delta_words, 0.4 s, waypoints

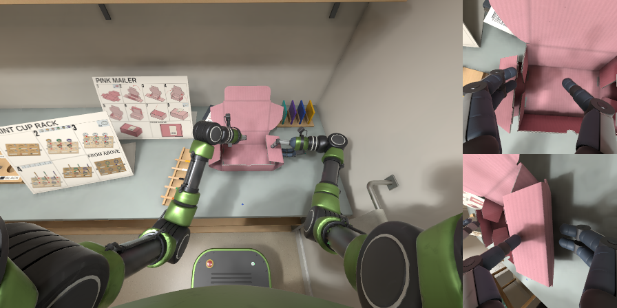R 211 738 485, -66 71 24, 73 68 1, 57, tips 0 -37 136, 12 37 137, -12 37 137. L -6 678 501, -1 85 52, 100 0 1, 73, tips 0 45 145, 12 -44 147, -12 -45 147. Base. Head 0 58. Camera 800, 0 85 53, 100 0 0

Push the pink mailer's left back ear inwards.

R down 3 tipright 1 close 15t500505500i500500500m500500500 L left 31 away 17 tipaway 1 close 1t500500500i500500500m500501500 B500500500
